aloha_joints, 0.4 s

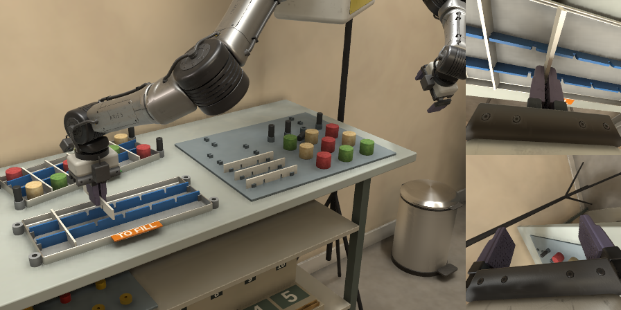R joints -62 34 -77 108 -75 -114 57, -250 -230 159, 37 -62 -69, -49 50 -71, 94. L joints -13 63 -13 93 60 -68 -20, 328 545 69, 0 0 -100, -48 -88 0, 3. Torso joints 561. Base. Camera -386 1356 644, 39 -82 -42, -90 -43 0
[-0.218, 1.098, -0.222, 1.621, 1.049, -1.179, -0.342, 0.03, -1.077, 0.598, -1.344, 1.882, -1.308, -1.996, 0.995, 1.00, 0.561, 0.000, 0.000, 0.000]

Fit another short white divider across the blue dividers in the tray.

[-0.156, 1.066, -0.256, 1.510, 1.058, -1.163, -0.463, 0.00, -1.077, 0.597, -1.343, 1.882, -1.308, -1.997, 0.995, 1.00, 0.561, 0.000, 0.000, 0.000]
